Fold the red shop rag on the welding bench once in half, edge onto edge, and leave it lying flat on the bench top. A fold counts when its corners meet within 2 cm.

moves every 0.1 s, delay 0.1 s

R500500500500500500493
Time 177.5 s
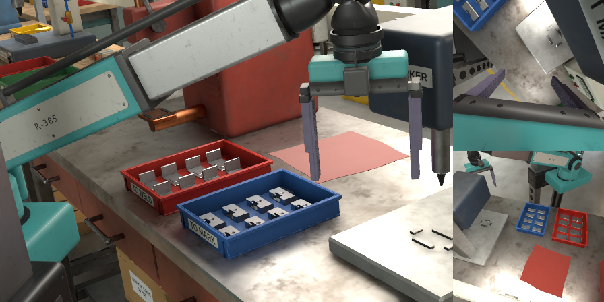C520 R543598484500600500597500476128e521537492

R494503506500503499500
R484507514500508498482
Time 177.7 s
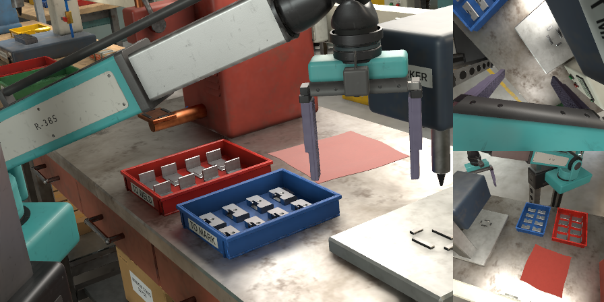C520 R543598485500600500597500475128e521537492

R473510523500513498500
R465512529500516498471
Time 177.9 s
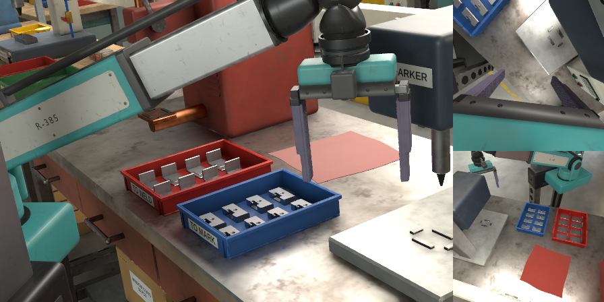C520 R539600488502600500595498468127e517538494

R463514533500518498500
R464515535500519497489
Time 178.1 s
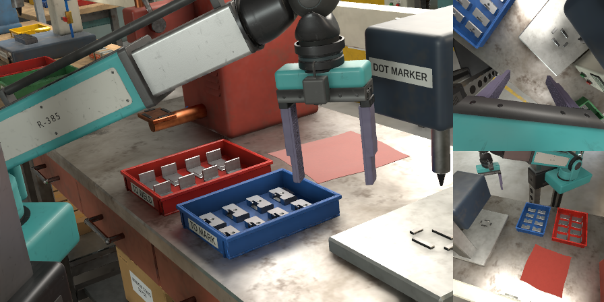C520 R531603495504600499590497456099e509541500

R467516537501519497500
R470518540502518498489
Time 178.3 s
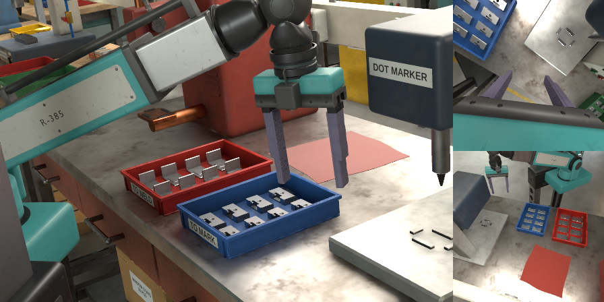C520 R524606503506600498583494444088e499544508

R476519543503518499500
R482520545503518500489
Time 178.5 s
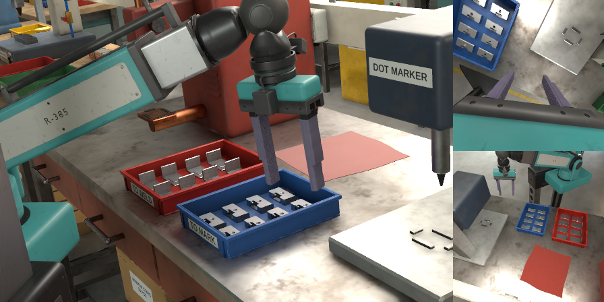C520 R518610512508600499574494433077e491548515

R488520547503519500500
R494517549503519500489
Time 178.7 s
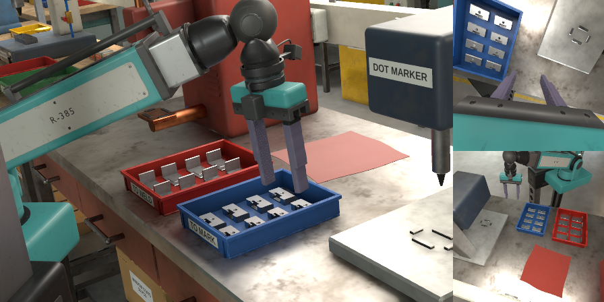C520 R515615522508600500564495424066e487552523

R499512549504518500500
R504509549504518501490
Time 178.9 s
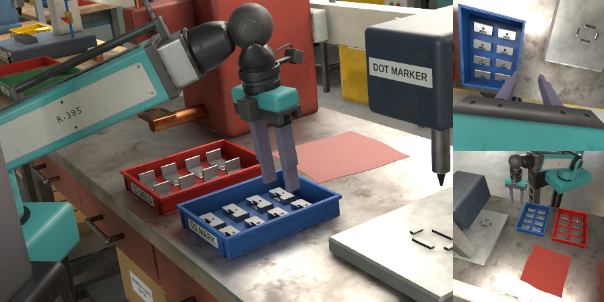C520 R515618533508600500553496415055e485556531

R508507548504518501500
R510506548503519500500
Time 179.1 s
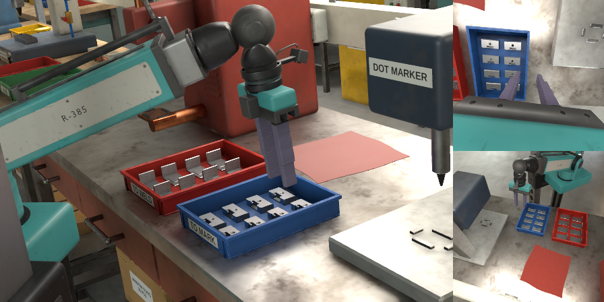C520 R516620543508600502541498409045e486557539

R512506547503519500500
R514506547504518500495
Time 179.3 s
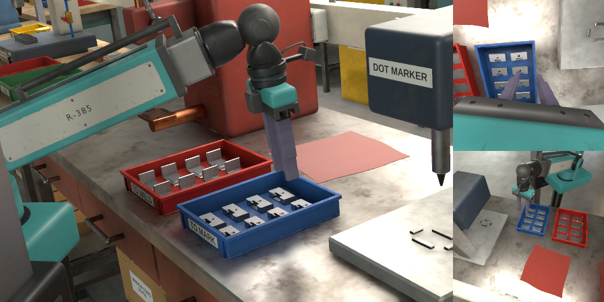C520 R519621553508600502528500404045e489558547

R517506546504518500500
R517505546503519501500
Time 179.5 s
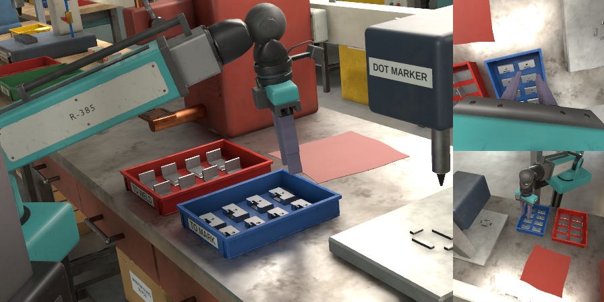C520 R522623563508600504515502401040e492559554

R517505545503519502500
R517507544503518503500
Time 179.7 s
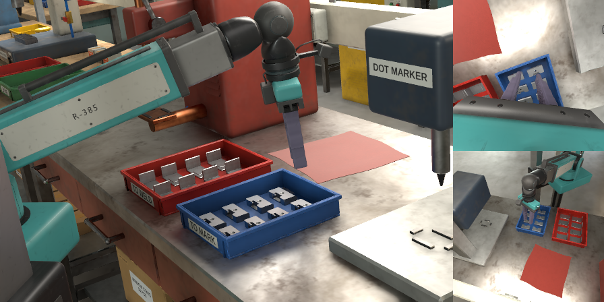C520 R526624573508600504501504400040e496560562

R516513542502518503500
R514520541501519503500
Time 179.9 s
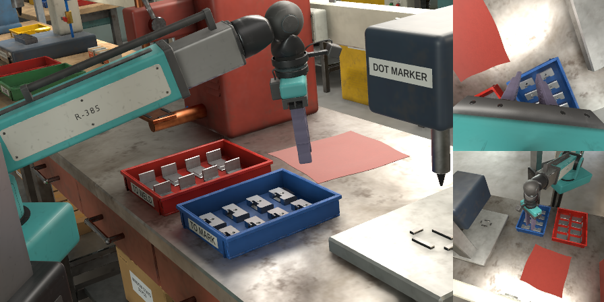C520 R530626582506600505487506401040e501561570

R512522536500517504500
R509519528500513504500
